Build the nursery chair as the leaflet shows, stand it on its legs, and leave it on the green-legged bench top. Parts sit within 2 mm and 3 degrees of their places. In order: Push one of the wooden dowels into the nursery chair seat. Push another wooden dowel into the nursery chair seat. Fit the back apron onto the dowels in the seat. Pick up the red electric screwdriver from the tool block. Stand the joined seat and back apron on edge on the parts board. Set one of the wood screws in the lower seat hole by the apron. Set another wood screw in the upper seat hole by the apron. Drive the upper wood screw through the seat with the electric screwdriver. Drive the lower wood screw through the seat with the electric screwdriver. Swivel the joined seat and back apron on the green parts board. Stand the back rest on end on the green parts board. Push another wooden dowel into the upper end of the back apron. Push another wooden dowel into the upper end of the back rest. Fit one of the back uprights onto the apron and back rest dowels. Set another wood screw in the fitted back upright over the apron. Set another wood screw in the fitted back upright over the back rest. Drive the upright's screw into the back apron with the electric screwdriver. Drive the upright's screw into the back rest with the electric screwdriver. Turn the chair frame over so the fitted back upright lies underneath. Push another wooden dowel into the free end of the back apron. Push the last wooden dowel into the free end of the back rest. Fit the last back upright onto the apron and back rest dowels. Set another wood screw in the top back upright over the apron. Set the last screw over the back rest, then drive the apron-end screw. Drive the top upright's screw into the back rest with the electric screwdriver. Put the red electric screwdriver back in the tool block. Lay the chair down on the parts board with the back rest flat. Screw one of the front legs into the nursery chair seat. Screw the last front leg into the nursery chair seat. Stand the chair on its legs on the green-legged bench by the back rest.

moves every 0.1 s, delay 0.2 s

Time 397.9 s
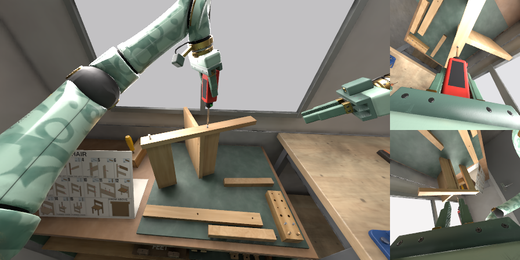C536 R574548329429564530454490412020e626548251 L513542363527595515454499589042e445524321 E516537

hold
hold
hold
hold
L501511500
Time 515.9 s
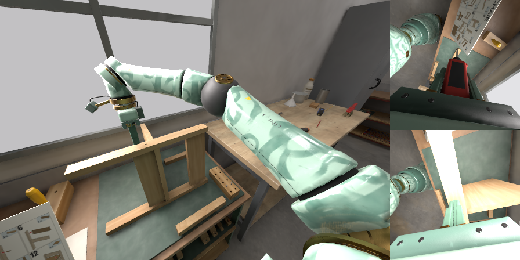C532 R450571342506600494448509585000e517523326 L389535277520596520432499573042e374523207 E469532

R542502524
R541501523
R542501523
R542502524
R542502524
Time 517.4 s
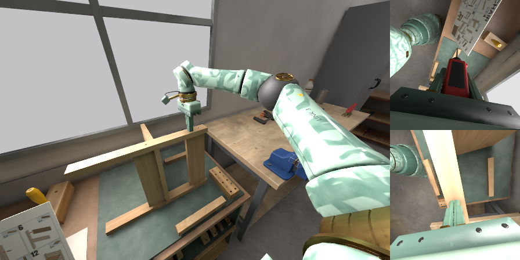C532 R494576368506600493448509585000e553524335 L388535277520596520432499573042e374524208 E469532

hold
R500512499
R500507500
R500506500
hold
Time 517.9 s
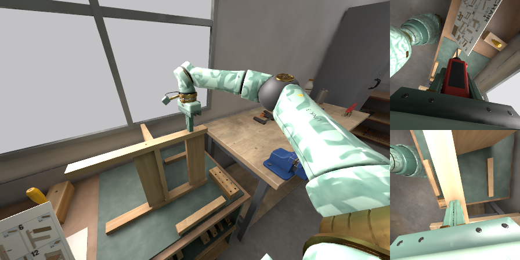C532 R494576368506600493448509585000e554524336 L388535277520596520432499573042e373524208 E469532

R500506499
hold
hold
R500494499
R502485498500499500520
R512487488500497501500e518496498
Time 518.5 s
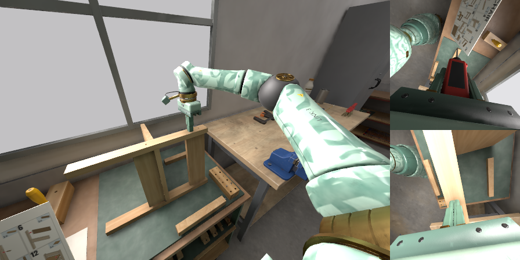C532 R494576368506600493448509585000e554524335 L388535277520596520432499573042e374524207 E469532

R525499475501495501500e537504498
R535509467501493501500e549508495
R538513464501492501500e552513492
R538517463500492501500e551516489
R538521465500492501500e547514486
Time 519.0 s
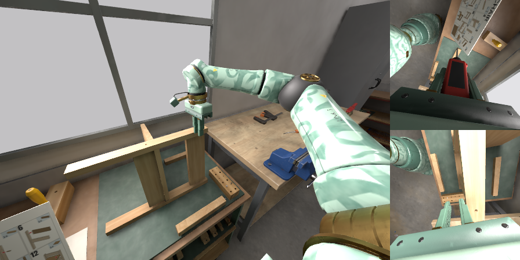C532 R505575358505600495441507581020e566524334 L388535277520596520432499573042e374524207 E469532

R537528470500492501500e544516484
R536535476500491501500e539521484
R531543486500491501500
R526547496501491501500
R520550504501491501500
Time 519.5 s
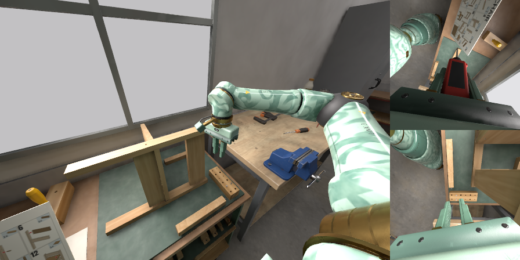C532 R524589343503600496429505571020e590533327 L388535277520596520432499573042e374524207 E469532

R517552509501492501500
R516553511501492501500
R515552512501492501500
R515552512502492501500
R515550512502493501500
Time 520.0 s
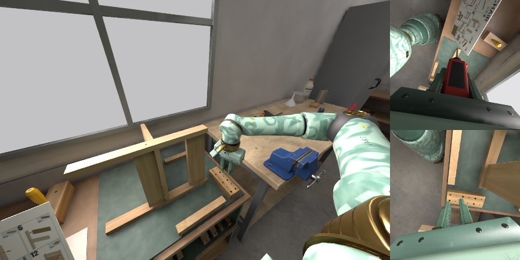C532 R533616346502600498419503559020e599543322 L388535277520596520432499573042e374524207 E469532

R513544510501494501500
R510535508501495501500
R506522505501497501500
R503510503501498500500
R501503501501499500500
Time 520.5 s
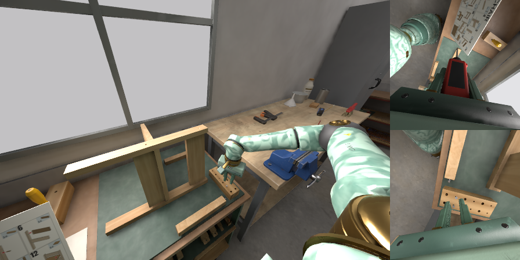C532 R540639351500600499413501549020e598550322 L388535277520596520432499573042e374524207 E469532

hold
hold
hold
R499508501
R498517501e491503506
R499519501
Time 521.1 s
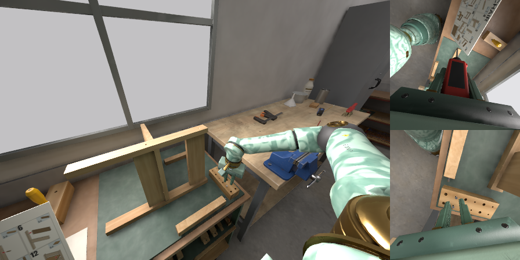C532 R540640351500600500412500548020e598551322 L388535277520596520432499573042e374524207 E469532

R500515501
R501513500
R500511500
R500507500
hold
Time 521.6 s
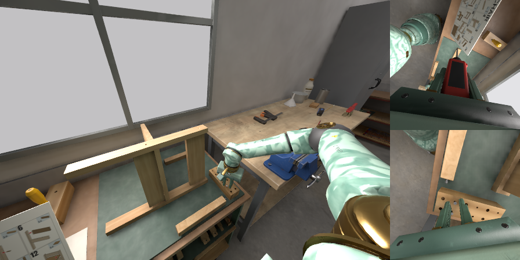C532 R540649352500600500412500548020e594554324 L388535277520596520432499573042e374524207 E469532

hold
R500499499500500500497
hold
R500500500500500500497
hold
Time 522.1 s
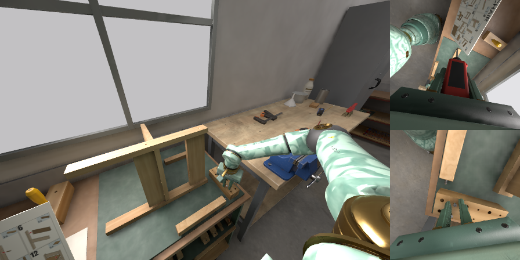C532 R540651352500600500412500548017e593555325 L388535277520596520432499573042e374524207 E469532

R501500499500500500497
hold
R500499500500500500497
R500499500
R500499500500500500497
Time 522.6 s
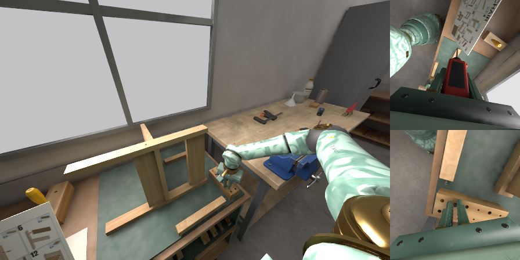C532 R540651352500600500412500548011e593555325 L388535277520596520432499573042e374524207 E469532

hold
hold
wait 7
R499487500
R499475499
R499469499
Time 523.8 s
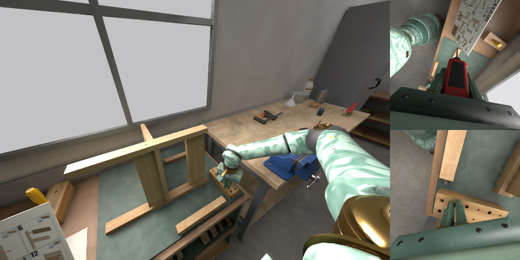C532 R540650352500600499412501548006e593555325 L388535277520596520432499573042e374524207 E469532

R499469497
R492464493500502500500
R485459488499504500500
R479455485499506500500
R477453483499506499500
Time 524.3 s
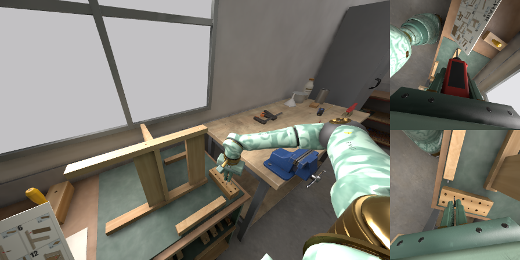C532 R537633350500600500413500550006e597549322 L388535277520596520432499573042e374524207 E469532

R475452482498506499500
R475451482498506499500
R476451482498507499500
R476451482499507499500e484478509
R475451482499506499500e480477510
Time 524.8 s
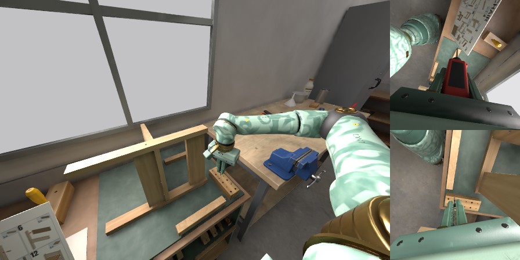C532 R525608342501600498419502559006e595543325 L388535277520596520432499573042e374524207 E469532

R474452484499506499500
R471454486498506499500
R467455490498507500500
R462459494499507500500
R458464499499507499500
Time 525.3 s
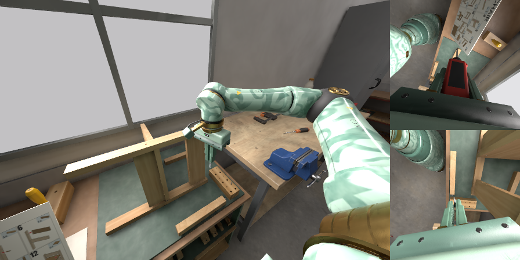C532 R511583334503600497427505568006e584531329 L389535277520596520432499573042e374523207 E469532

R454470504499507499500
R451474509499506500500
R449478512499506500500
R449481514500506499500
R449482515500506499500
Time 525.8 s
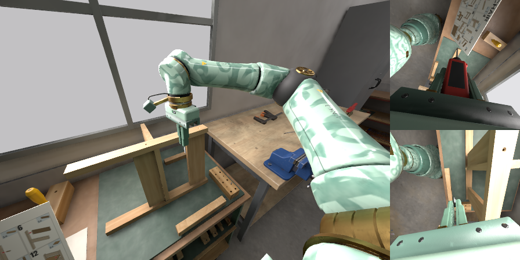C532 R488567336504600494436507577006e561520333 L389535277520596520431499573042e374523207 E469532

R449483516500506500500
R449483516500506500500
R452486515500506500500
R467502510501504500500
R484518505501502501500
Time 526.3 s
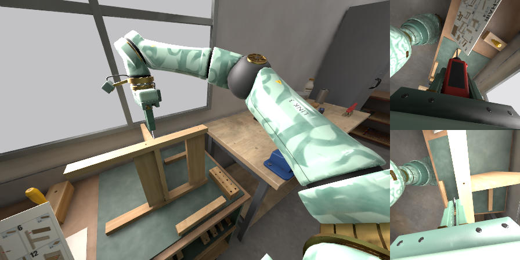C532 R461557343506599492446510583006e530514328 L389535277520596520432499573042e374523207 E469532

R496519503501501501500
R500510502
hold
hold
hold
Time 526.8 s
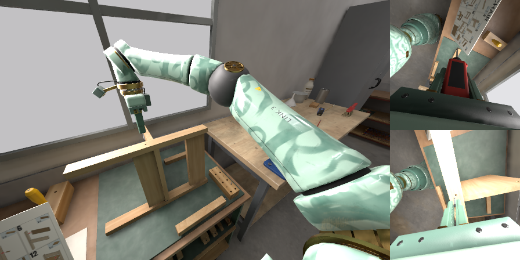C532 R454563345505600492448509585006e519517324 L388535277520596520432499573042e374523207 E469532

R501500500
hold
hold
R500505500503500500500
R500509501505500501500
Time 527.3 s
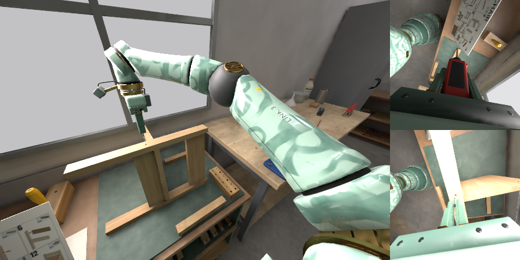C532 R454563345505600493448509585006e519517325 L388535277520596520432499573042e374523207 E469532

R501508501
R501505500
R501504499
R501503499
R501503500
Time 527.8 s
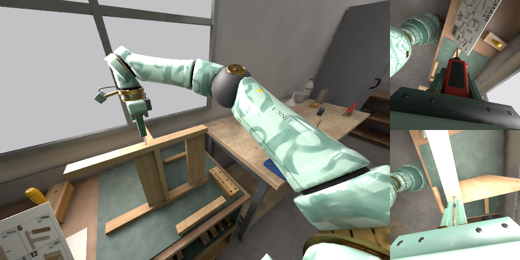C532 R453567345504600497448505585006e521518326 L388535277520596520432499573042e374523207 E469532

R501504500
hold
hold
hold
R501502499
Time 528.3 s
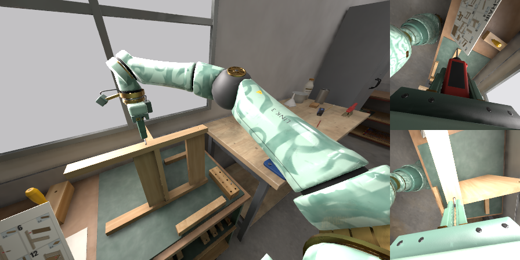C532 R454568346504600497448505585006e521520327 L389535277520596520432499573042e374523207 E469532

R501505499
R501507499
R501507499500500500512
hold
hold
hold
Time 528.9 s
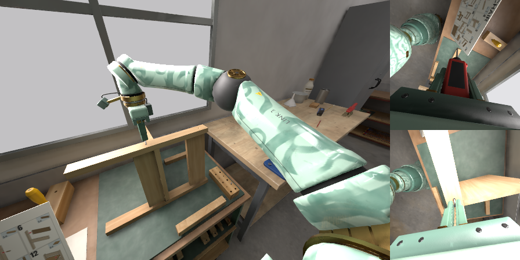C532 R454571345504600497448505585012e522521328 L389535277520596520432499573042e374523207 E469532

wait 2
R500498499
R500491500
R500483500
R500478500
R500478500
R500486500
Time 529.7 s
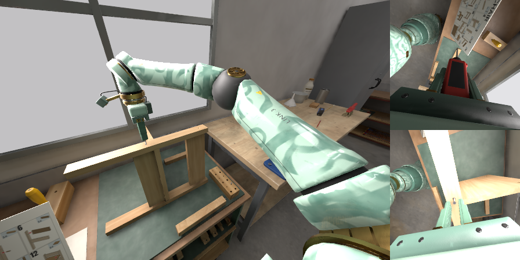C532 R454568345504600497448505585018e521519327 L389535277520596520432499573042e374523207 E469532

hold
hold
hold
R516504496500498500503
R533509491501496500500
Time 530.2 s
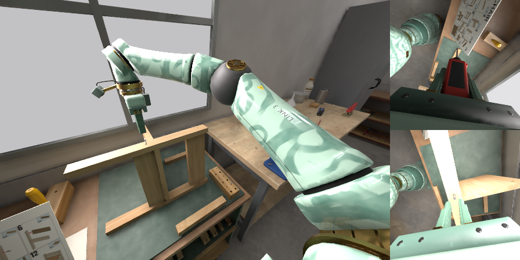C532 R453562346504600497448505585018e520516325 L389535277520596520432499573042e374523207 E469532

R546512489501495501500
R552513487500495501500
R553514486499494500500
R552515486499494500500
R553515486500494500500e554514504
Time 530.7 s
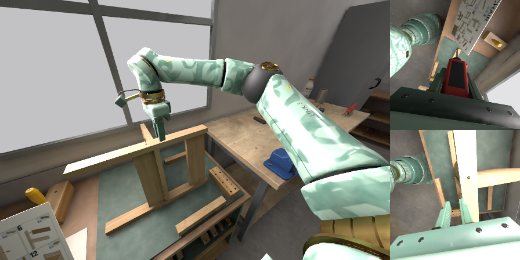C532 R472568341503600498442503581021e540518332 L388535277520596520432499573042e374523207 E469532

R553516487500494500500
R553519489500494500500
R551523492500493500500
R548529496500493500500
R545533501500493500500
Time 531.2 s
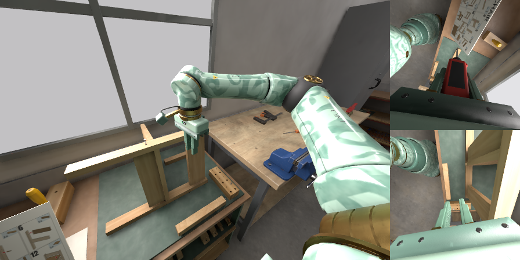C532 R499577335502600499433502574021e568525333 L388535277520596520432499573042e374524207 E469532

R540537507499494500500
R536541511500494500500
R532543514500494500500
R529544516500494500500
R527545518501494500500
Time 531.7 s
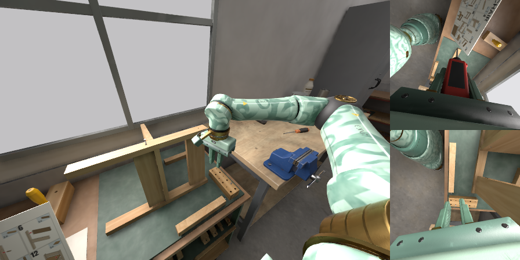C532 R520596338501600499424502565021e590535327 L388535277520596520432499573042e374524207 E469532

R527545518501494500500
R527544518501494501500
R527544518501494501500
R527544518501494501500
R526543518501494500500
